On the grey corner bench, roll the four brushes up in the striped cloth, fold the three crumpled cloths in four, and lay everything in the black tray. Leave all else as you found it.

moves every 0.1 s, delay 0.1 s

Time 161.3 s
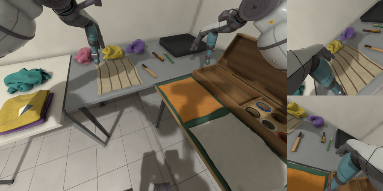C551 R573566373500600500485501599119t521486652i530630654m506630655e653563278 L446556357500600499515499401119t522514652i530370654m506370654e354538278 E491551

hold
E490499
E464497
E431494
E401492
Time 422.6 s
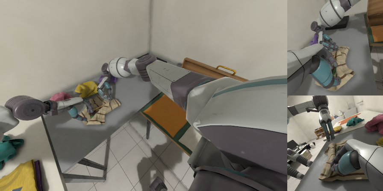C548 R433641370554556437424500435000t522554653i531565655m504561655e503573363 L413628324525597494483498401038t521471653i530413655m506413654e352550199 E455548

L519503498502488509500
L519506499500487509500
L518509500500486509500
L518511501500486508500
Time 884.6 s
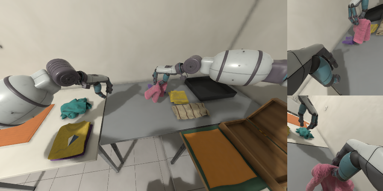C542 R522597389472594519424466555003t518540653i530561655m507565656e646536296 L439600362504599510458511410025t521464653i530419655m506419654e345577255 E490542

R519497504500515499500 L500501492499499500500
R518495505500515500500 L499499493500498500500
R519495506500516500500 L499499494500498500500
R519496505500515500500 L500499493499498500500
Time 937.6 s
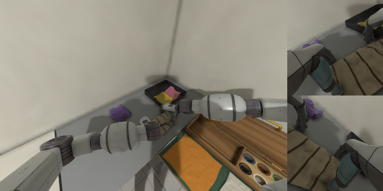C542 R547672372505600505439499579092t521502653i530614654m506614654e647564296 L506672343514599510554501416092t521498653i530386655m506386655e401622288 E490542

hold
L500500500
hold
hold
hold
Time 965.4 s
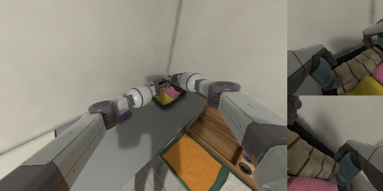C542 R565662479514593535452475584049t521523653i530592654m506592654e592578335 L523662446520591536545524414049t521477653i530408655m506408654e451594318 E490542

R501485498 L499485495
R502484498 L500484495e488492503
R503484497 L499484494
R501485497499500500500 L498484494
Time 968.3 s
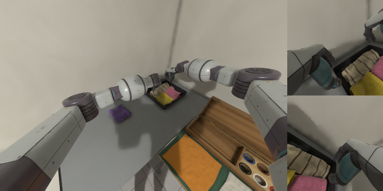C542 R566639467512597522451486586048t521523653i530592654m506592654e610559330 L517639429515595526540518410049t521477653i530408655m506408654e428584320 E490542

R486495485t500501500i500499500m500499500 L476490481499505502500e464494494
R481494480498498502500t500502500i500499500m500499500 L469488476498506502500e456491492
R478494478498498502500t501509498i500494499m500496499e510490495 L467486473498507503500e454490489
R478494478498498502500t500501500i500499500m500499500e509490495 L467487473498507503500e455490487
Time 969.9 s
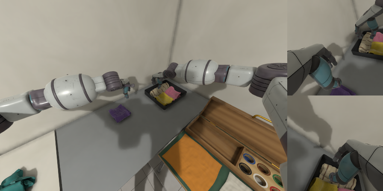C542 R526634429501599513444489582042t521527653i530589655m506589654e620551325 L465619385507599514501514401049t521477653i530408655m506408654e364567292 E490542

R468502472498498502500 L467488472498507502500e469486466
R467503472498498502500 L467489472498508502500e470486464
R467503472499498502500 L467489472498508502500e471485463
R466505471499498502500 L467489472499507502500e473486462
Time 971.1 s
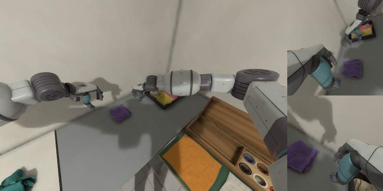C542 R484640394494599508439490579042t521527653i530589655m506589654e610560330 L423608350502600509469509405049t521477653i530408655m506408654e332552242 E490542

R467513474e478515508 L466497474499503500500
R467515475e477517508 L467497475499503500500
R467518475e476519508 L467498475499502500500
R467518476e475519507 L467498475500502500500
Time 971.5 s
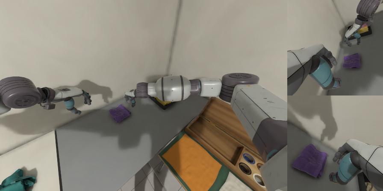C542 R469646383494599508439490579042t521527653i530589655m506589654e601566334 L408606339503600508465508407049t521477653i530408655m506408654e328549222 E490542

R471516478e477517505 L471498478500502500500
R476514482e480514504 L476499481499502500500
R482512487 L482499486
R487509491 L487500491499501500500
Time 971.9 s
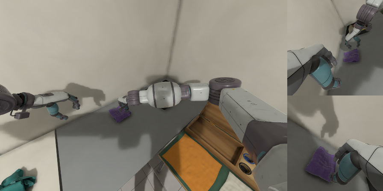C542 R457653374494599508439490579042t521527653i530589655m506589654e589575337 L396605329503600508463508408049t521477653i530408655m506408654e327546203 E490542

R493504496 L493500496
hold
hold
hold
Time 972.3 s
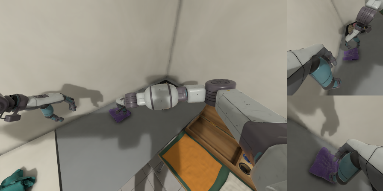C542 R455654372494599508439490579042t521527653i530589655m506589654e588576337 L394605328503600507462508408049t521477653i530408655m506408654e327545200 E490542

hold
R499504500
R499508500
R498514499
R498517500
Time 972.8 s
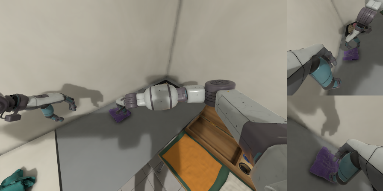C542 R455656372494599508439490579042t521527653i530589655m506589654e587578336 L394605328503600507462508408049t521477653i530408655m506408654e327545201 E490542

R498519500e495509498
R498520500e496509498
R498519499e496510498
R499520499e497512497
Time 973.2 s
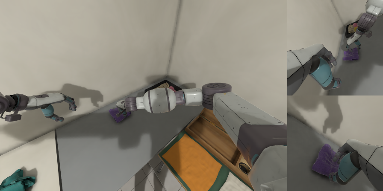C542 R454663372493599508439490579042t521527653i530589655m506589654e585581336 L394605328503600507462508408049t521477653i530408655m506408654e327545201 E490542

R500517500e498510497
R500514499
R500511500
R500508500
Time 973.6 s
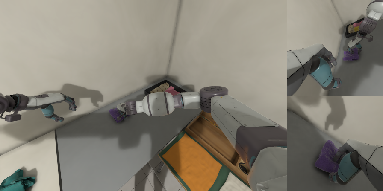C542 R454670372494599508439490579042t521527653i530589655m506589654e584586335 L394606328503600507462508408049t521477653i530408655m506408654e327545200 E490542

hold
hold
hold
hold
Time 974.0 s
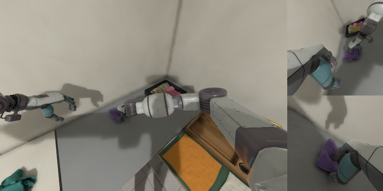C542 R454672372494599508439490579042t521527653i530589655m506589654e584587334 L394606328503600507462508408049t521477653i530408655m506408654e327545201 E490542

hold
R500502500
R500503501
R500504501
R500503500
hold
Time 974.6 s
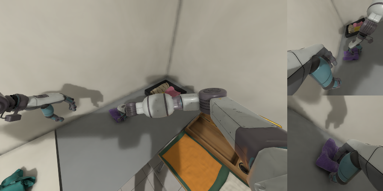C542 R454673372494599508439489579042t521527653i530589655m506589654e584588334 L394606328503600507462508408049t521477653i530408655m506408654e327545201 E490542

R500502500
R500503500
R500503500
Ri500500499m500500501
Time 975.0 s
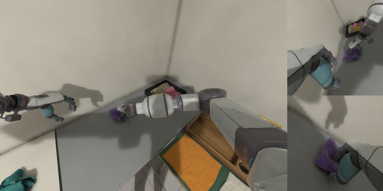C542 R454674372493599509439489579042t521527653i530589655m506589654e584588334 L394606328503600507462508408049t521477653i530408655m506408654e327545201 E490542

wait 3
Rt500502500m500498500
Rt500505500i500497501m500495500
Rm500495500
Rt500504500i500496500m500495500
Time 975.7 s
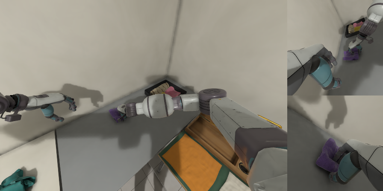C542 R454674372493599509439489579039t521529653i530589654m506588654e584588334 L394606328503600507462508408049t521477653i530408655m506408654e327545201 E490542

Rt500504500i500494500m500495500
R500503499t500504500m500495500
Rt500504500i500495500m500495500
R500504500t500504500i500494500m500495500
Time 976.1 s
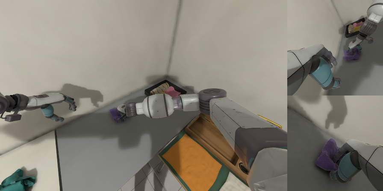C542 R454674372493599509439489579028t522534653i530583655m506582654e584588334 L394606328503600507462508408049t521477653i530408655m506408654e327545201 E490542

Rt500504500i500494500
Rt500504500i500494500m500495500
Rt499505500i500493499m500495500
R501504499t499505500i500492499m500495500
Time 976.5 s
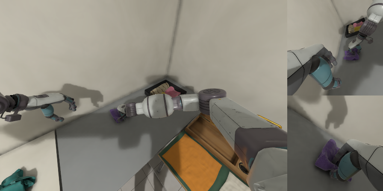C542 R453674373493599509439489579021t522537653i530578655m506578654e583588334 L394606328503600507462508408049t521477653i530408655m506408654e327545201 E490542

Rt500506500i500497499m500495500
Rt501508498i500494498m500497499
Rt502521493i499485495m500493497
Rt504532487i499477492m501489495
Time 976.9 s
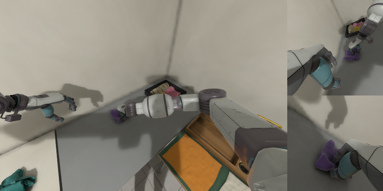C542 R453674372493599509439489579014t521540654i530575655m506575655e583588334 L394606328503600507462508408049t521477653i530408655m506408654e327545201 E490542

Rt504532486i499478491m501489496
hold
R501504500
Rt505531487i501479491
Rm500490496
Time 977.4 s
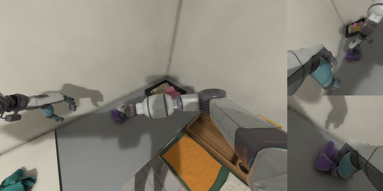C542 R454674372493599509439489579005t521546652i528570654m506571653e583588334 L394605328503600507462508408049t521477653i530408655m506408654e327545201 E490542

hold
Rt504532487
Rt504532486
Ri499478491
Rm501489496
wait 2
Rt504533486i500478490
hold
Rm500489495
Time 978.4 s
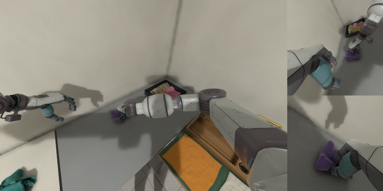C542 R454674373493599509439489579004t522545652i530569654m506571654e583588334 L394605328503600507462508408049t521477653i530408655m506408654e327545201 E490542

hold
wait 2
R499501499
R499497499
R499492500500500500500
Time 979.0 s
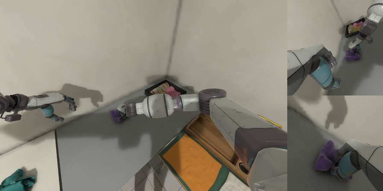C542 R454673372493599508439489579004t523545653i534569654m506571654e583588334 L394605328503600507462508408049t521477653i530408655m506408654e327545201 E490542

R498487501
R498484502501499501500
R498484502
R498485503501500501500e501491503
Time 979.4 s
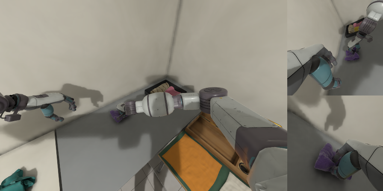C542 R453669373493599509439488578004t523546653i534569654m506571654e584586334 L394605328503600507462508408049t521477653i530408655m506408654e327545200 E490542

R497485503502500501500
R497485504502500501500
R496486504501500501500
R496486505502500502500
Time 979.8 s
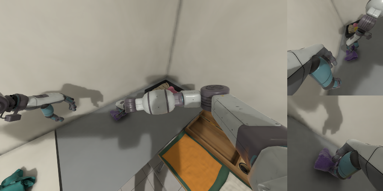C542 R452662374491599512439486578004t523546653i534569654m506571654e585583335 L394605328503600507462508408049t521477653i530408655m506408654e327545200 E490542

R497486504
R497486505502500502500e501493502
R496485506502500502500m501488495
R496486505502500502500
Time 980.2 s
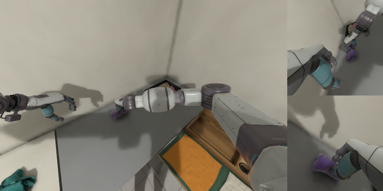C542 R450656376489598514440482578004t523546653i534569654m506571654e585581336 L394605328503600507462508408049t521477653i530408655m506408654e327545200 E490542

R496486505503500502500
R497488505
R497490504502499501500
R497493503
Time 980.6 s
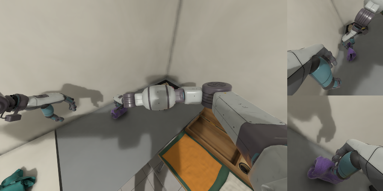C542 R449650379487598517440478577004t523546653i534569654m506571655e585579337 L394606328503600507462508408049t521477653i530408655m506408654e327545201 E490542

R498495502501500501500
hold
hold
hold
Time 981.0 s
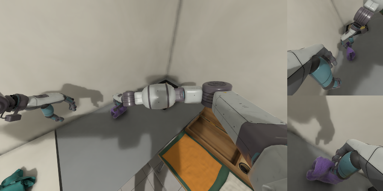C542 R448647380485597519440476577004t523546653i534569654m506571655e585579337 L394606328503600507462508408049t521477653i530408655m506408654e327545201 E490542

hold
hold
hold
hold
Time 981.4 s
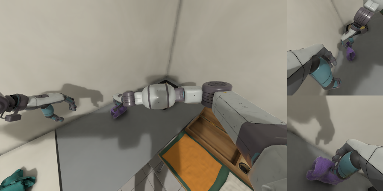C542 R448647380485597519440476577004t523546653i534569654m506571655e585579337 L394606328503600507462508408049t521477653i530408655m506408654e327545201 E490542

hold
hold
hold
R500493501
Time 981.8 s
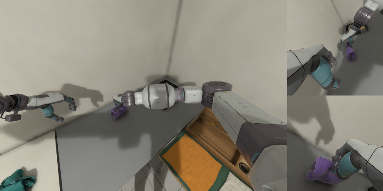C542 R448648380485597519440476577004t523546653i534569654m506571655e585579337 L394606328503600507462508408049t521477653i530408655m506408654e327545201 E490542

R499485502501500501500e502491502
R500475503502500502500e504487503
R502471503503501502500i495478490e506487502
R506469504502503501500
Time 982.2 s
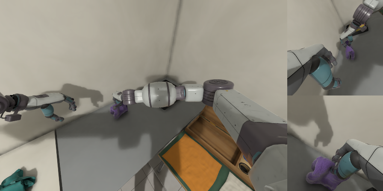C542 R448640381484596521441474576004t523546653i534569654m506572655e586575338 L394606328503600507462508408049t521477653i530408655m506408654e327545200 E490542

R510469505502506501500
R516471506501508501500t504533486i497477490
R521473507501508501500e514488498
R524477509502508501500e515488497
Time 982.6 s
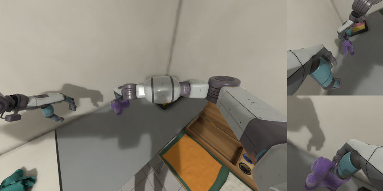C542 R453627383484596524449471581004t520546652i528570654m506571655e591570337 L394606328503600507462508408049t521477653i530408655m506408654e327545200 E490542

R525483510502509501500e515492496
R524490510501510500500
R524493511500510500500
R524496511500511500500i503477490
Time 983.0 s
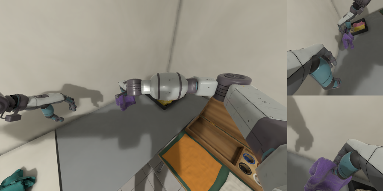C542 R462621387486595528459469586004t519546652i526569654m506571655e596568336 L394606328503600507462508408049t521477653i530408655m506408654e327545201 E490542

R526497512501511499500e509497496
R528497514501511499500m500487494e510496496
R528495515501511500500t504534485e510497496
R529498514500511500500e510499496
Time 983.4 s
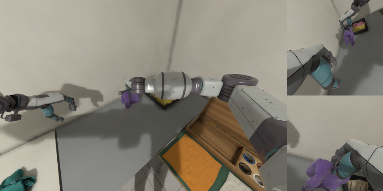C542 R473619393491595531473468591003t522546653i536568654m506571655e600568334 L394606328503600507462508408049t521477653i530408655m506408654e327545201 E490542

R530497515501511500500i493479491e510498496
R530497516501511500500e510498495
R530498516500511499500e509499495
R530498516500511499500t504535485i489483492m501488494e509498495
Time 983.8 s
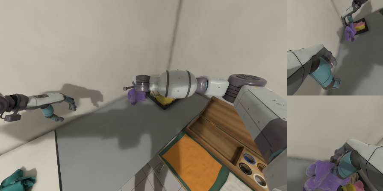C542 R486618399495594532488467594002t522545653i540564654m505570654e605567332 L394605328503600507462508408049t521477653i530408655m506408654e327545200 E490542

R530500516501511499500e509499496
R531499517501511500500t505535485i493480491e509499496
R531498517501511500500i500478490m501488495e508498496
R530497517501511500500e507497496
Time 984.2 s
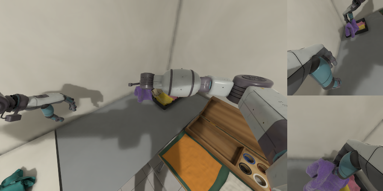C542 R500618406501594533503467594002t516545653i527566654m505570654e609566329 L394606328503600507462508408049t521477653i530408655m506408654e327545200 E490542

R529498516501511499500
R529499515500510499500t508536485m502487494
R529499516501509500500i497479490
R529499516501509499500e506497497
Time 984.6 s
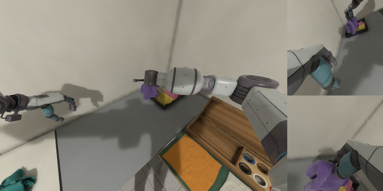C542 R512617413506594533518466592002t518545653i532566654m505570655e612566328 L394606328503600507462508408049t521477653i530408655m506408654e327545201 E490542

R529499515501509499500e505496498
R528497515501508499500e506497497
R528498515501508499500i498478490e506498497
R529498516502508499500t508536484e505498497
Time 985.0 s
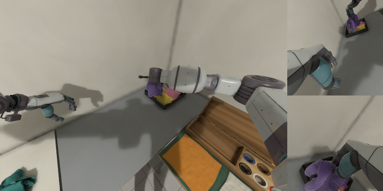C542 R525616419511594533529465589002t517546653i531566654m507570655e615565326 L394606328503600507462508408049t521477653i530408655m506408654e327545201 E490542

R528498516502508499500e504498497
R528499516501508499500e503499498
R528498516501508499500e503499498
R529499515501508499500e503499498
